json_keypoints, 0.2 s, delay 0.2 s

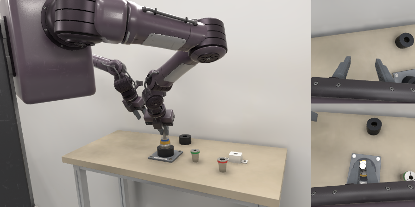R 475 112 108, 45 38 -81, 64 -77 0, 13. L 494 316 130, 49 12 -86, 24 -97 0, 56. Base. Camera -98 -751 434, 52 83 -19, 84 -54 -7
{"right": {"points": [420.8, 66.4, 205.0, 464.7, 124.3, 108.1, 485.7, 99.0, 108.0]}, "left": {"points": [435.2, 301.1, 233.5, 503.6, 278.7, 130.2, 485.0, 352.8, 130.1]}, "base": [0.0, 0.0, 0.000]}

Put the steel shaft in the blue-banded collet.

{"right": {"points": [421.3, 65.9, 204.4, 460.3, 128.9, 107.2, 490.2, 92.9, 107.1]}, "left": {"points": [466.6, 258.8, 235.8, 538.4, 254.9, 128.1, 476.3, 329.8, 127.9]}, "base": [-0.1, 0.0, 0.000]}
